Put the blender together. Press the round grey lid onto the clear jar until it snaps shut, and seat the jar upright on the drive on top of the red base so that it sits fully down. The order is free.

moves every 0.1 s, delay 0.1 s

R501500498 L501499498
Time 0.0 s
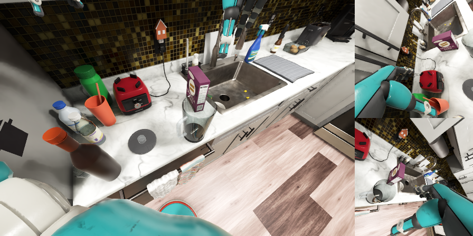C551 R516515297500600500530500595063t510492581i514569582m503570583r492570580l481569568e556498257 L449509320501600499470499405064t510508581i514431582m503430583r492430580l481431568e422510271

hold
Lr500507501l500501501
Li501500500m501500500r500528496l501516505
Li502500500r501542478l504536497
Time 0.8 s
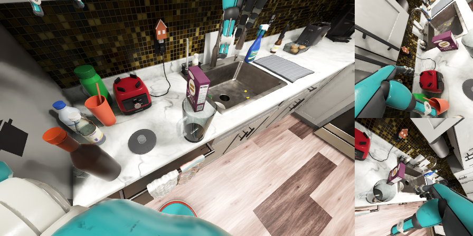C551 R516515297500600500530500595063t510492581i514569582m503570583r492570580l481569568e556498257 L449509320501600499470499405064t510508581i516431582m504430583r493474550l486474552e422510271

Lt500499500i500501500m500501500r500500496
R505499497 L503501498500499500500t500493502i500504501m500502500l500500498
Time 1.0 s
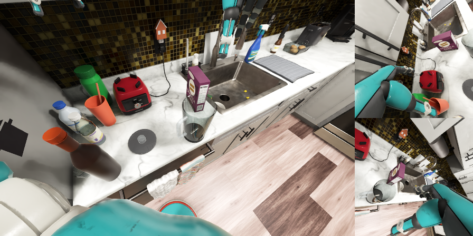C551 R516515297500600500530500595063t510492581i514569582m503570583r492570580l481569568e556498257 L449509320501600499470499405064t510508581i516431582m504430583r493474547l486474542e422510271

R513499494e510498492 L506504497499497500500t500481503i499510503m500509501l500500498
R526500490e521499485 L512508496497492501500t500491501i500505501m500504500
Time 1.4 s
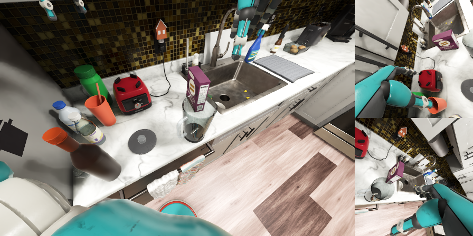C551 R522515295500600500530500595063t510492581i514569582m503570583r492570580l481569568e561497253 L452511320500600497475497403048t510495584i515438584m504436583r493474544l486474539e423510271

R551499483 L525517494492484501500i500495499
R542500486 L525518494492484501500m500496500r500500501
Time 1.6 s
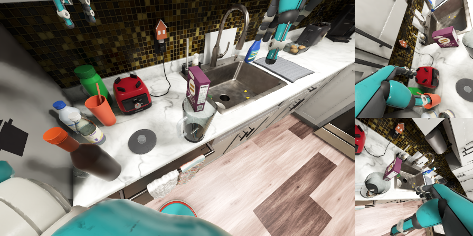C551 R532515292500600500530500595063t510492581i514569582m503570583r492570580l481569568e569499249 L456514319499600492486492401043t510492583i515440584m504438583r493474543l486474538e424509273

R528500489500500500500 L524518494492483502500
R515499493 L523518494492483502500
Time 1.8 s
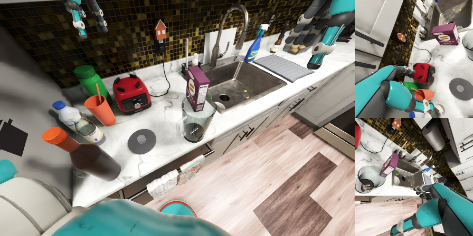C551 R541515289500600500530500595063t510492581i514569582m503570583r492570580l481569568e574502244 L461518318500599485497485401058t510502582i515434583m504435582r494474544l486474539e426508275

L524518494492483501500
R501500499 L524519495492483501500
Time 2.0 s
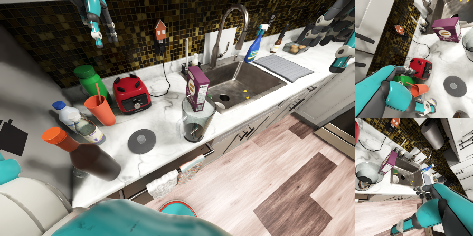C551 R544515288500600500530500595063t510492581i514569582m503570583r492570580l481569568e577504242 L466522316500598480510480403060t510504582i515434583m504434583r493474544l486474539e429506277

R500500499 L524518495492483501500e521491511
L524518494493483501500
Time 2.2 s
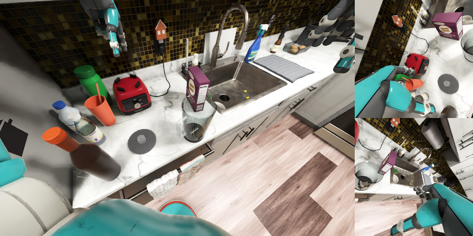C551 R545515288500600500530500595063t510492581i514569582m503570583r492570580l481569568e577504241 L471526315502596474522474406060t510504582i515434583m504434583r493474544l486474539e433505279

L523519493493483502500
L521521493493483502500
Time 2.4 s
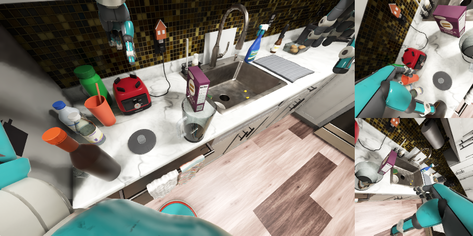C551 R545515288500600500530500595063t510492581i514569582m503570583r492570580l481569568e577504241 L476530314504595469534469411060t510504582i515434583m504434583r493474544l486474539e437503281

L518523495494482502500
L514526495496482502500
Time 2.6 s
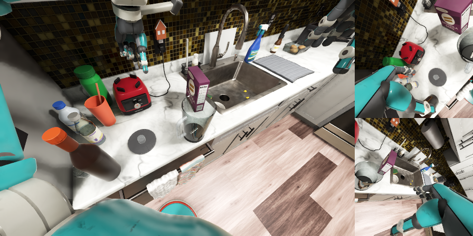C551 R545515288500600500530500595063t510492581i514569582m503570583r492570580l481569568e577504241 L481535313507593464546465418060t510504582i515434583m504434583r493474544l486474539e441503284

L510528495497482502500
L504531496499482503500
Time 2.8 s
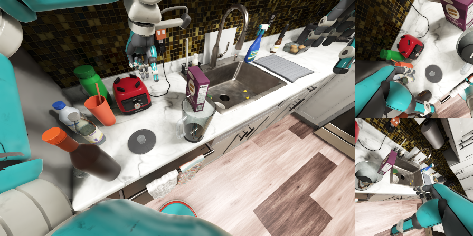C551 R545515288500600500530500595063t510492581i514569582m503570583r492570580l481569568e577504241 L484540312510592462557464426060t510504582i515434583m504434583r493474544l486474539e444504286

L499534497502482504500
L491537498504483505500
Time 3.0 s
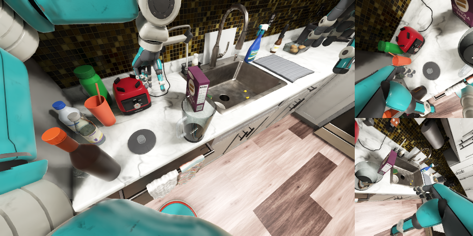C551 R545515288500600500530500595063t510492581i514569582m503570583r492570580l481569568e577504241 L486545312512592462564464433060t510504582i515434583m504434583r493474544l486474539e446506288

L483539499506484506500e498511505
L477540500509485506500
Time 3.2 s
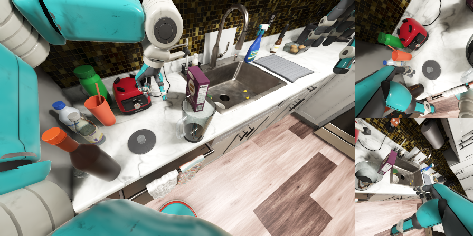C551 R545515288500600500530500595063t510492581i514569582m503570583r492570580l481569568e577504241 L485552311514593466574467441060t510504582i515434583m504434583r493474544l486474539e446508289

L472541500511486507500
L470542501511487508500e488526505
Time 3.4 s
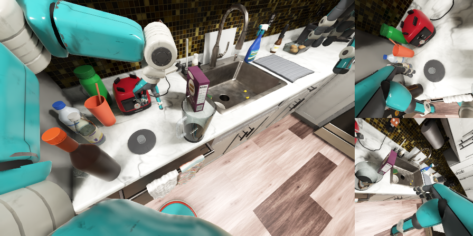C551 R545515288500600500530500595063t510492581i514569582m503570583r492570580l481569568e577504241 L480563312513596474583476450060t510504582i515434583m504434583r493474544l486474539e445511290

L469542501511487508500e487533505
L471543501511487507500e490535504
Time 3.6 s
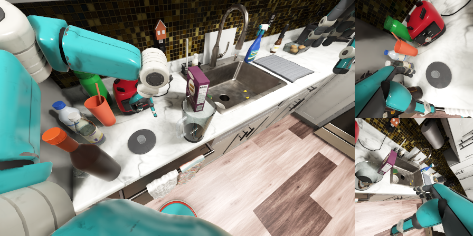C551 R545515288500600500530500595063t510492581i514569582m503570583r492570580l481569568e577504241 L473572313509598483589484457060t510504582i515434583m504434583r493474544l486474539e442515290

L473544501510486507500e493535503
Re499501503 L480545501508485506500e500536504
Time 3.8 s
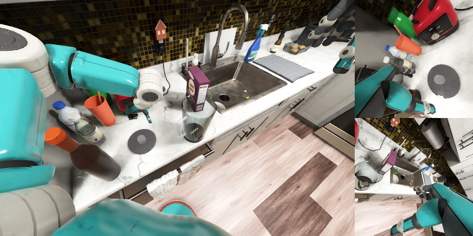C551 R545515288500600500530500595063t510492581i514569582m503570583r492570580l481569568e577504241 L469579313506599489592490463060t510504582i515434583m504434583r493474544l486474539e439523291

L488545500505484504500e506536504
L494537499503486501500
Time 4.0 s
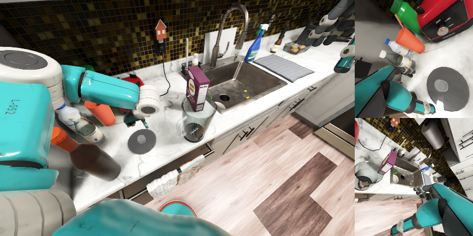C551 R545515288500600500530500595063t510492581i514569582m503570583r492570580l481569568e577504241 L462591314501600498597498475060t510504582i515434583m504434583r493474544l486474539e439530292

L498525498501491500500
L500513498500495500500
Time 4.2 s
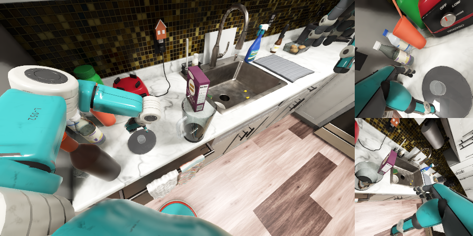C551 R545515288500600500530500595063t510492581i514569582m503570583r492570580l481569568e577504241 L461600314500600500599500486060t510504582i515434583m504434583r493474544l486474539e440537292

hold
hold
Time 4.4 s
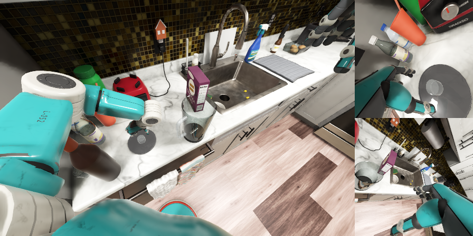C551 R545515288500600500530500595063t510492581i514569582m503570583r492570580l481569568e577504241 L461603314500600500599500490060t510504582i515434583m504434583r493474544l486474539e441539292

L500499499
hold
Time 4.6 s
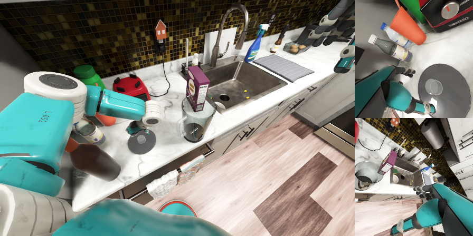C551 R545515288500600500530500595063t510492581i514569582m503570583r492570580l481569568e577504241 L461603314500600500600500490060t510504582i515434583m504434583r493474544l486474539e442539293

hold
R500499498 L500499498
R500499497
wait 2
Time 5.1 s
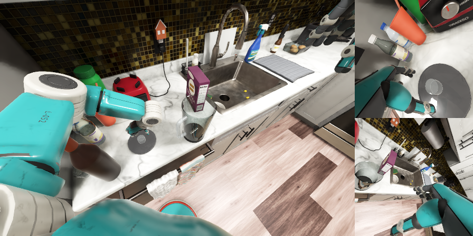C551 R545515288500600500530500595063t510492581i514569582m503570583r492570580l481569568e577504241 L461603314500600500600500490060t510504582i515434583m504434583r493474544l486474539e441539293

hold
Le504497502
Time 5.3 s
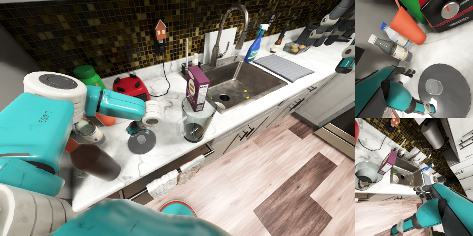C551 R545515288500600500530500595063t510492581i514569582m503570583r492570580l481569568e577504241 L461603314500600500600500490060t510504582i515434583m504434583r493474544l486474539e441539293

Le507490504
Le512487506
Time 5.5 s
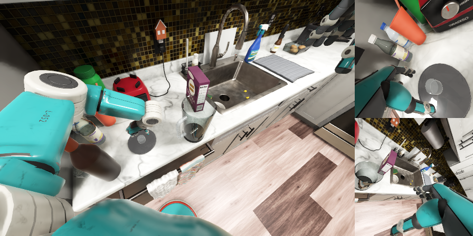C551 R545515288500600500530500595063t510492581i514569582m503570583r492570580l481569568e577504241 L461604314500600500600500490060t510504582i515434583m504434583r493474544l486474539e442538293

Le514486506
Le513487505
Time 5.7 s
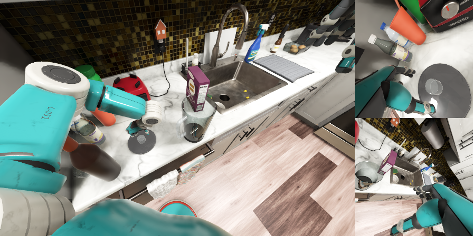C551 R545515288500600500530500595063t510492581i514569582m503570583r492570580l481569568e577504241 L461604314500600500600500490060t510504582i515434583m504434583r493474544l486474539e444535294

hold
hold
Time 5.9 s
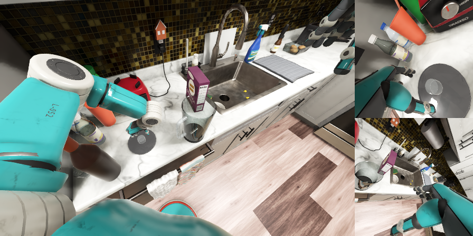C551 R545515288500600500530500595063t510492581i514569582m503570583r492570580l481569568e577504241 L461604314500600500600500490060t510504582i515434583m504434583r493474544l486474539e446533295

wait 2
R499497499
R500492498e499498506 Le505498501
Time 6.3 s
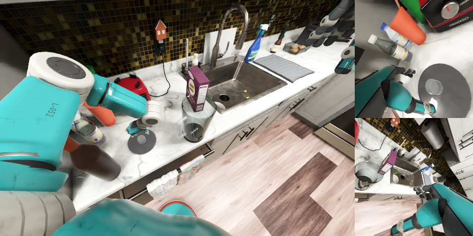C551 R545515287500600500530500595063t510492581i514569582m503570583r492570580l481569568e577504241 L461604314500600500600500490060t510504582i515434583m504434583r493474544l486474539e447532295

R500488498e500495508 L500500499e507496501
R500485498e500492508 Le508496501
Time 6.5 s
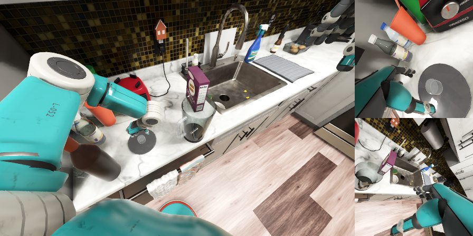C551 R545514288500600500530500595063t510492581i514569582m503570583r492570580l481569568e577504242 L461604314500600500600500490060t510504582i515434583m504434583r493474544l486474539e447532295

R500483498e499489507 Le508496501
R499482499e499487507 Le509496500
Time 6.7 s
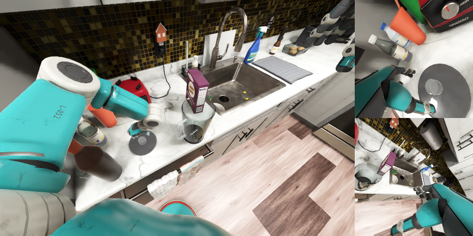C551 R545514288500600500530500595063t510492581i514569582m503570583r492570580l481569568e577505244 L461607314500600500600500490060t510504582i515434583m504434583r493474544l486474539e448534295

R499481499e499486506 Le509495500
R500481498e499486505 Le509496499
